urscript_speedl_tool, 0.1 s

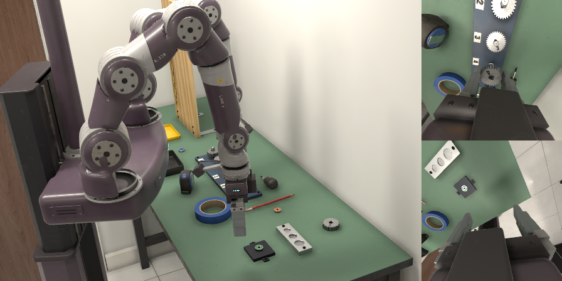R -3 756 1146, 0 100 0, -3 0 -100, 94. L -3 839 1624, 0 100 0, 93 0 36, 47. Base. Camera 933, -4 43 90, 100 10 0

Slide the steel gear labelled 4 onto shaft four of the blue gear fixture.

speedl(in_tool([0.000, 0.000, 0.000, 0.00, 0.00, 0.00]), a=5) # right
rq_move(0) # right
speedl(in_tool([0.000, 0.000, 0.000, 0.00, 0.00, 0.00]), a=5) # left
rq_move(178) # left
set_base([0.000, 0.000, 0.00])
